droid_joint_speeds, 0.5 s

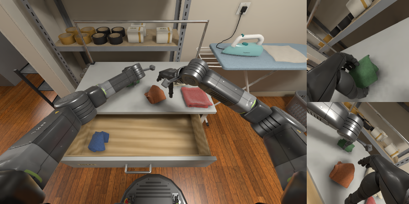R joints 61 33 -58 106 43 -68 33, 536 -59 960, 15 9 -98, 85 49 18, 96, tips 16 -12 123, 21 104 125, 4 106 125, -13 107 121, -28 104 103. L joints 70 9 -74 49 14 -68 79, 715 139 862, 23 13 -97, -86 -44 -26, 67, tips 15 -6 124, 21 -89 126, 4 -88 126, -12 -89 121, -28 -91 109. Torso joints 301. Base. Head 0 49. Camera 88 -1 1387, 63 0 -77, 0 -100 0

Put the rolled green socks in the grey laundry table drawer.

[0.00, 0.00, 0.00, 0.00, 0.00, 0.00, 0.00, 0.00, 0.000, 0.000, 0.000, 0.000, 0.000, 0.000, 0.000, 0.000, 0.000, 0.000, 0.000, 0.000, 0.000, 0.000, 0.000, -0.03, -0.03, -0.01, -0.08, -0.03, 0.06, 0.02, 0.30, 0.000, 0.000, 0.000, 0.000, 0.000, 0.000, 0.000, 0.000, 0.000, 0.000, 0.000, 0.000, 0.000, 0.000, 0.000, 0.000, 0.000, 0.000, 0.000, 0.00, 0.00]
